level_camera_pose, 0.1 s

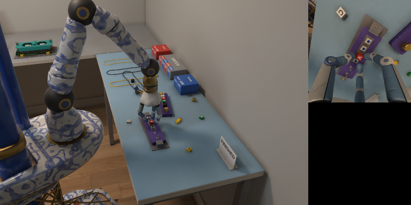R -5 748 993, 2 100 0, 96 -2 26, 26, tips 0 -21 147, 18 11 147, -18 11 147. Base. Camera 806, 1 55 83, 100 -1 0
R499687498502600500596498526026t500500500i500500500m500500500 B500500500

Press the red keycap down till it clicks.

R499686498502600500596498526026
